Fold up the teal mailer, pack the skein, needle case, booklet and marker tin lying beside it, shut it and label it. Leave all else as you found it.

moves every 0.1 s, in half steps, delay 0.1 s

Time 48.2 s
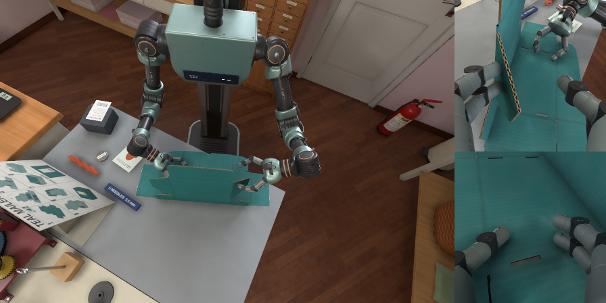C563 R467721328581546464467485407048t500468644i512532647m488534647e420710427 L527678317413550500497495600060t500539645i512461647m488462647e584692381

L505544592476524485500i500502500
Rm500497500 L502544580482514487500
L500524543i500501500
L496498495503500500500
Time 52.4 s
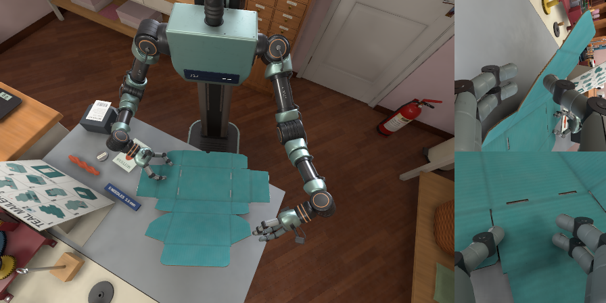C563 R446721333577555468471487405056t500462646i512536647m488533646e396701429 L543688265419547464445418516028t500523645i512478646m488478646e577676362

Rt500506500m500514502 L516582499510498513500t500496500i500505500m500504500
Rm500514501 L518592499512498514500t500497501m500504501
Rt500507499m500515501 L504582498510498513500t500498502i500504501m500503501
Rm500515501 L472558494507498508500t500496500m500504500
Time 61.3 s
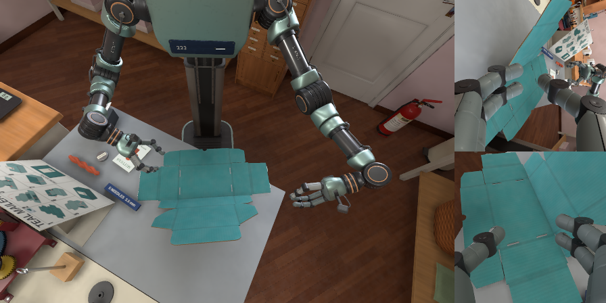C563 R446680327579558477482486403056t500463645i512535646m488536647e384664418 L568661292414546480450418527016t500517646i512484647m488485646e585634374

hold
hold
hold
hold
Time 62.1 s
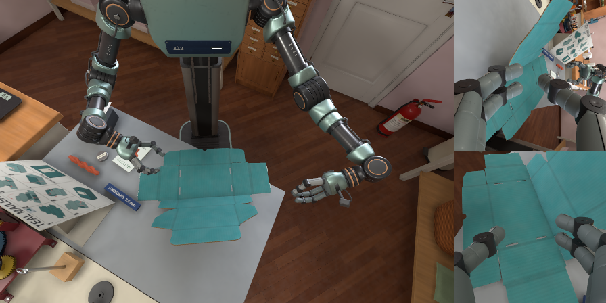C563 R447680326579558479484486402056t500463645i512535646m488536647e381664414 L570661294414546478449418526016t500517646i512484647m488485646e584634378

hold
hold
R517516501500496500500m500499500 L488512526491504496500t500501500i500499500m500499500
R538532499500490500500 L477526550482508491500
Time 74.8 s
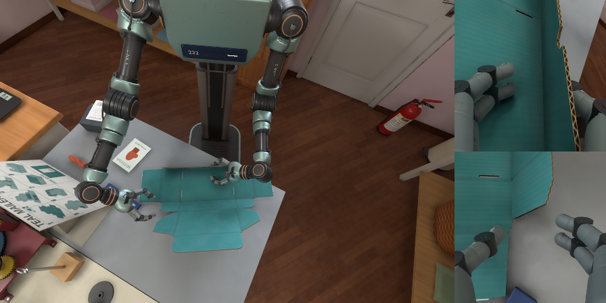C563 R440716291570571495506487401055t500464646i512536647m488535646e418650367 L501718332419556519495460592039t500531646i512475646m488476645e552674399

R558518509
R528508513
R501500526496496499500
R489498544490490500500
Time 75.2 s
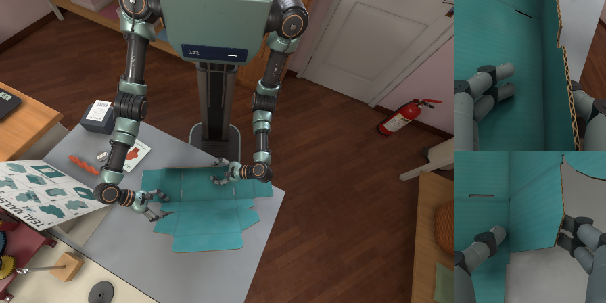C563 R451720292570571495506487401055t500464646i512536647m488535646e423654370 L501718332419556519495460592039t500531646i512475646m488476645e552674399

R486494558482484501500i500499500
R490490563472476501500i500499500
R498488559465470503500t500503499i500498500m500498500
R510490553461466505500t500511498i500491499m500492499
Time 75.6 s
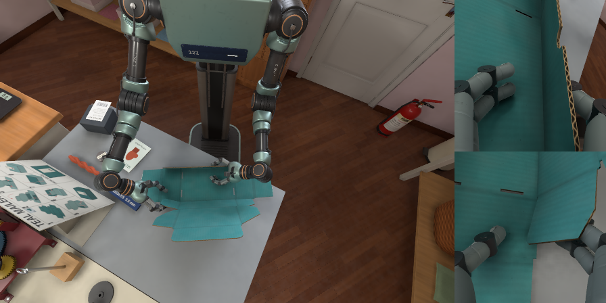C563 R449719303570571494518474405056t500464646i512537647m488535646e420664384 L500718332419556519495460592039t500531646i512475646m488476645e552674399

R526492542458464506500t500518496i500485498m500487498
R540492530457464507500t500527491i500476494m500479495
R552496517455464506500t500521493i500479495m500482496
R562498504457464507500t500518494i500482495m500483496
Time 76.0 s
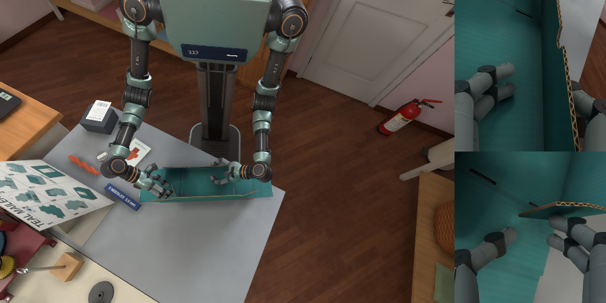C563 R453717311568572489542449425024t500482641i512524645m488523644e421670397 L500718332419556519495460592039t500531646i512475646m488476645e552674399

R563502493457464507500t500506500i500492499m500491499
R562502482455462506500t500502502i500496501m500495500
R555504471456464505500t500501502i500497501m500497500
R553506460456466502500i500498501m500497501
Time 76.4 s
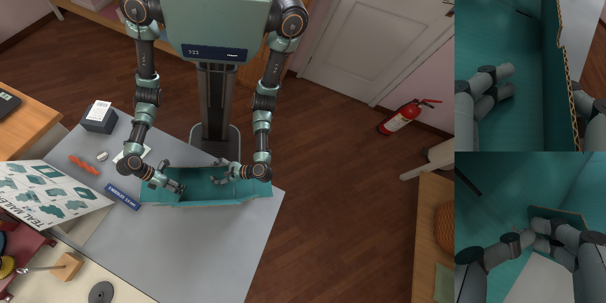C563 R466717310568571484561432458000t500496638i512508641m488508642e430672399 L501718332419556519495460592039t500531646i512475646m488476645e552674399

R542506464464472501500t500486507i500508505m500511506
R522502481482486501500i500509504m500513506
Rt500489505m500514505
R499500502m500509503
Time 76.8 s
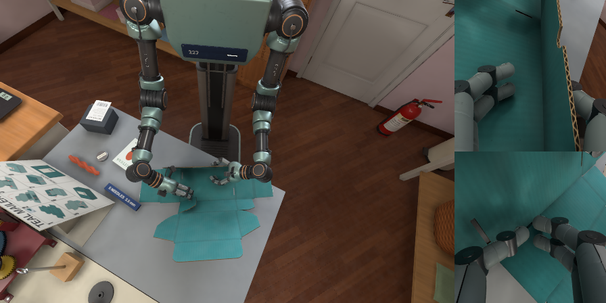C563 R474718304571568481567427487009t500487644i512513646m488513646e436671394 L501718332419556519495460592039t500531646i512475646m488476645e552674399

R500500500500500500500
R500500500
Rm500501500
Rm500500499
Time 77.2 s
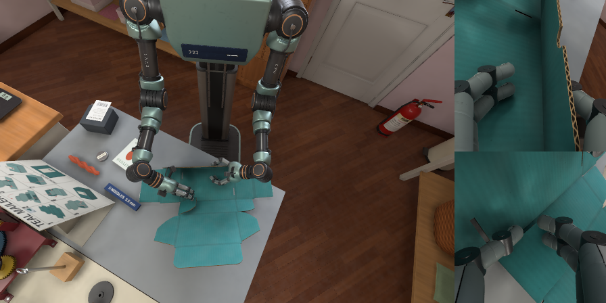C563 R474718304571568481567427487018t500483646i512516646m488521649e436671394 L501718332419556519494461592039t500531646i512475646m488476645e552674399

Rm500498499
R501500498m500497499
Rm500497499
Rm500496499
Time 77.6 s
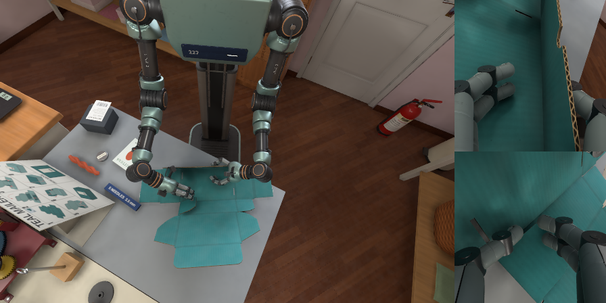C563 R474718304571568481567427487018t500483646i512516646m488520648e436671394 L501718332419556519494461592039t500531646i512475646m488476645e552674399

Rm500496499
hold
R496500505503502500500t500501500m500498499
R477494527521518499500t500504499i500498500m500497499
R454488551541534499500t500508497i500495498m500494498
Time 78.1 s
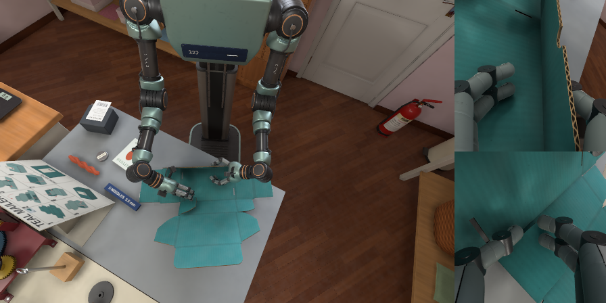C563 R474718304571568481567427487016t500483646i512516646m488516647e436671394 L501718332419556519494461592039t500531646i512475646m488476645e552674399

R436488552552542497500t500512495i500491497m500491497
R425492536555542494500t500511495i500491497m500491497
R417494517554544491500t500511495i500491497m500491497
R414496510547538491500t500505499i500495499m500495499
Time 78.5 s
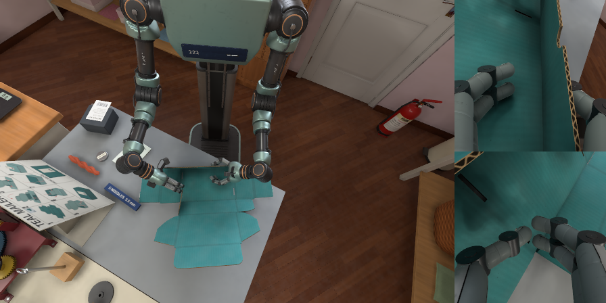C563 R462716313568572485556437446000t500495641i512508644m488508644e427672401 L501718332419556519494461592039t500531646i512475646m488475645e552674399

R422494526514504501500t500492505i500505503m500505503
R428492546479468511500t500493504i500504502m500504502
R433492562461450518500t500494503i500504502m500504502
R439492567458448519500t500497501i500503501m500503501
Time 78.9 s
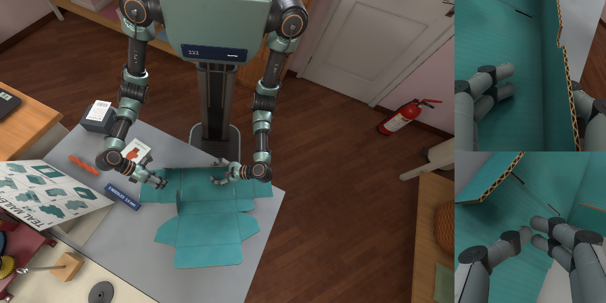C563 R445715319567574491553444436000t500492644i512509645m488509645e413670403 L500718332419556519494461592039t500531646i512475646m488476644e552674399

R461496581458446519500t500502500i500499500m500499500
R484500594458448519500t500502501i500498501m500498501
R503504595459450517500t500503501i500496501m500496501
R514508584464454515500t500503501i500496501m500496501
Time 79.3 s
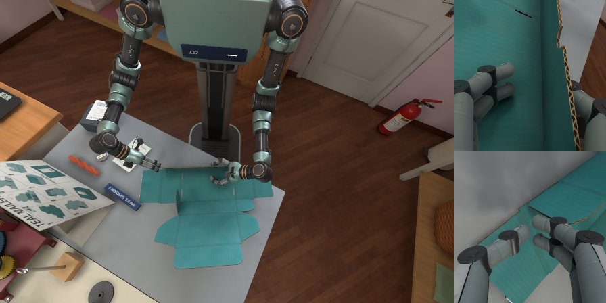C563 R435715336559580491578440480001t500492645i512510646m488510646e402668420 L500718332419556519494461592039t500531646i512475646m488475644e552674399

R540520553473466512500t500501499i500499499m500499499
R560528520484478508500t500511495i500491496m500491496
R549522485492488504500t500521488i500484492m500484492
R524510455499496502500t500527482i500478488m500478488
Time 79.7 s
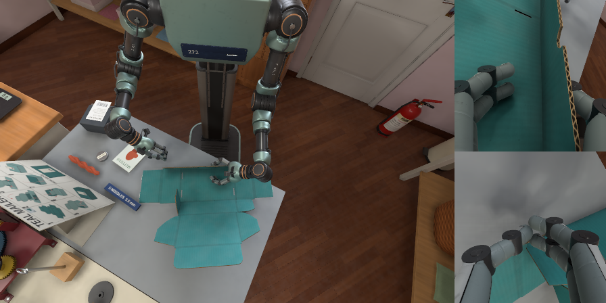C563 R443719348554583489584447513000t500495644i512506646m488506646e406669433 L500718332419556519494461592039t500531646i512475646m488475645e552674399

R508500433504500501500t500520488i500484492m500484492
R511496423510500500500t500512493i500490495m500490495
R526492427512500501500t500505497i500495498m500495498
R545492431510500500500t500499500i500501500m500501500 L502516511506500499500
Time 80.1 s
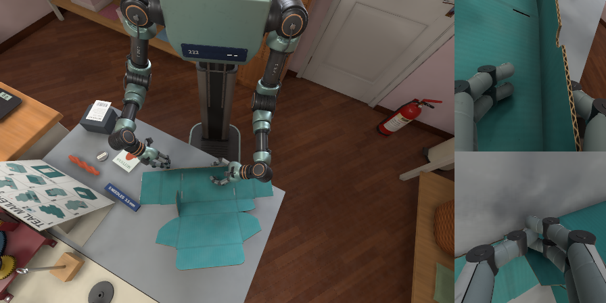C563 R446720336554584492584447514000t500500643i512502645m488502645e415673420 L501718332419556519494461592038t500530645i512475646m488474645e552674399

R563492447511500498500t500497501i500502501m500503501
R575494464514500498500
R581498486516496495500t500498500
R582500504519492492500i500501500m500503502
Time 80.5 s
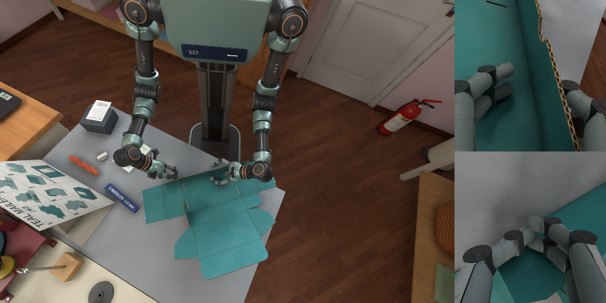C563 R457719325555584500583446509000t500497644i512504646m488503644e429674404 L501718331420557518493461592037t500528645i512475646m488472645e552674399

R575502524522488487500m500504502
R565504537524486485500t500499500
R538504529516490489500
R515502514m500502501
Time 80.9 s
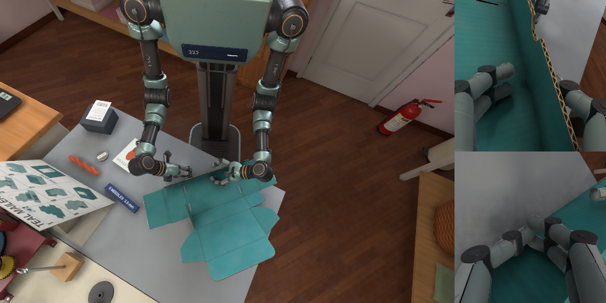C563 R473719329560578517578438507000t500496643i512505646m488504645e439673398 L501718331420557518493461592037t500528645i512475646m488472645e552674400

hold
R494498498499502502500
R463496477487510508500i500499500
R429494458474516515500t500510495i500491496m500492496
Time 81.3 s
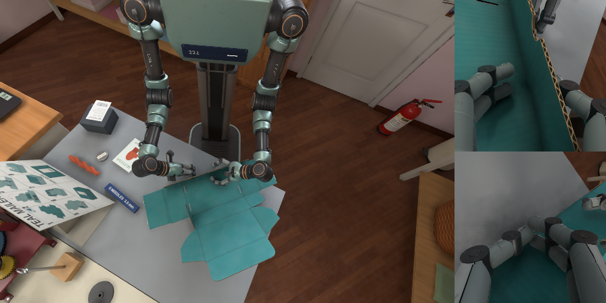C563 R475719330561576520577437506000t500495643i512505646m488506646e440673398 L501718332420557518493461592037t500528645i512475646m488472645e552674400

R404492467471514515500t500520488i500483491m500484491
R398490483476512512500t500522486i500482490m500481490
R423494492500518503500t500514492i500488494m500488494
R453494489522528494500t500507496i500493497m500494497
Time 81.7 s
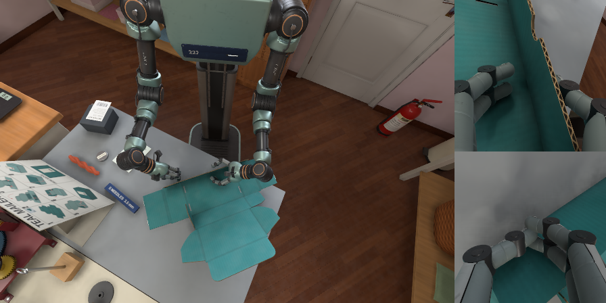C563 R457718324555584500583446509000t500500641i512502645m488503644e428673403 L501718332420557518493461592037t500528645i512475646m488472645e552674400

R476494485538534489500t500500499i500499500m500499500 L499518512
R488494483544536488500t500495502i500503502m500503502
R488494483545538487500i500503501m500503501
R488496483546538485500
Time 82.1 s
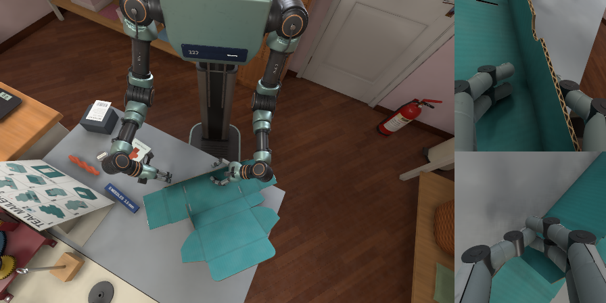C563 R450717321560580506578442477000t500497642i512504646m488504646e421670397 L501718331420557518493461592037t500528645i512475646m488473645e552674400

R488496486545538487500
R489494484545538487500
R492492484545538487500
R499490482545538487500t500509495i500492496m500493497
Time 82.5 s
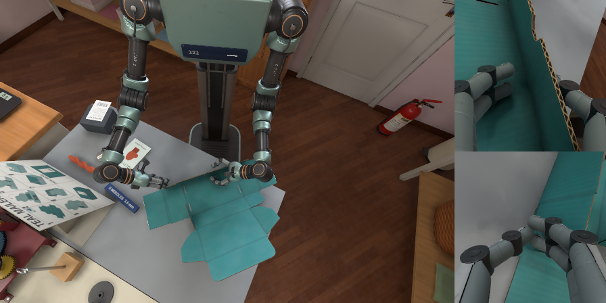C563 R447716318571569513560450438000t500495643i512506646m488506646e418666389 L501718331420557518493461592037t500528645i512475646m488473645e552674400

R507486478545538487500t500513493i500488495m500490496 Lt500521501i500476501m500478502
R515482476545538487500t500507497i500494498m500497499 Lt500523500
R520480477545538487500t500499501i500501501m500503502 Lt500495500i500505500m500496502
R523480477545538487500t500498501i500502501m500505502 Lt500489500i500511499
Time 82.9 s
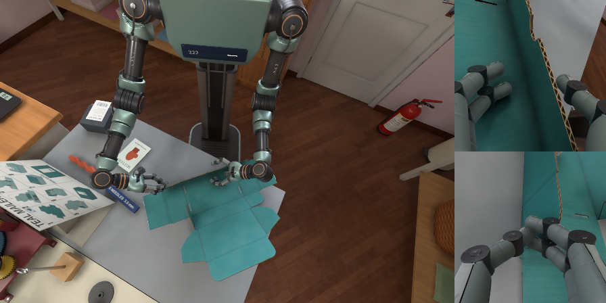C563 R448713314581557513535471411000t500497642i512503645m488501644e416662382 L501718332420557518493461592061t500543646i512459648m488471645e552674400

R524480475544538485500 Lt500507500i500492499m500481502
R524478475544536485500t500499500
R524478478545538487500 Lt500500499i500500499m500493502
R524478478545538487500 Lt500500499i500500499m500485502
